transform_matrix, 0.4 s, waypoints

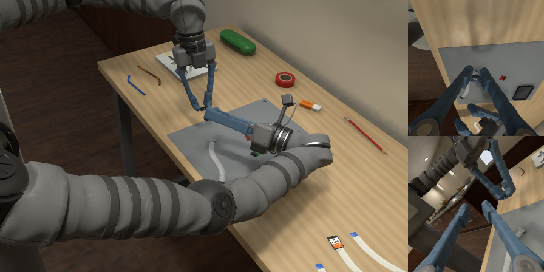R 544 35 124, -54 84 1, 69 45 -57, 26. L 561 133 86, 5 -25 -97, 99 -14 8, 14. Camera 110 -704 799, 36 66 -66, 89 -46 3
right matrix: 0.485 0.686 -0.543 0.544 0.302 0.451 0.840 0.035 0.821 -0.571 0.011 0.124; gripper: 0.026
left matrix: 0.152 0.987 0.046 0.561 0.959 -0.136 -0.249 0.133 -0.240 0.082 -0.967 0.086; gripper: 0.014

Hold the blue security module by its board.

right matrix: 0.482 0.689 -0.540 0.545 0.293 0.454 0.841 0.046 0.825 -0.564 0.017 0.124
left matrix: 0.409 0.907 0.099 0.557 0.816 -0.315 -0.485 0.117 -0.409 0.279 -0.869 0.113; gripper: 0.010
